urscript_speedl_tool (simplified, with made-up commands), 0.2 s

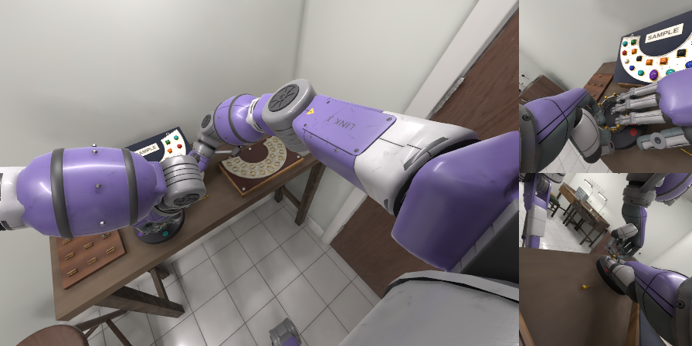R -211 519 320, -28 94 -19, -46 -30 -84, 30, tips 55 104 74, 27 143 97, 4 153 102, -18 145 97. L -237 470 211, 0 100 0, 100 0 4, 5, tips 17 -32 106, 18 -61 108, 7 -43 72, -10 -41 65. Base. Head -34 52. Camera 509, 0 78 62, 100 0 0

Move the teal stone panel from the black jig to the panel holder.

right: speedl(in_tool([0.000, 0.000, 0.000, 0.00, 0.00, 0.00]), a=5)
right: rq_move(217)
right: set_thumb([0.000, 0.000, 0.000])
right: set_index([0.000, 0.000, 0.000])
right: set_middle([0.000, 0.000, 0.000])
right: set_ring([0.000, 0.000, 0.000])
left: speedl(in_tool([0.003, 0.001, 0.004, 0.00, 0.00, 0.10]), a=5)
left: rq_move(241)
left: set_thumb([0.000, 0.000, 0.000])
left: set_index([0.000, 0.000, 0.000])
left: set_middle([0.000, -0.001, 0.007])
left: set_ring([0.000, 0.003, 0.006])
set_base([0.000, 0.000, 0.00])
set_head([0.00, 0.00])
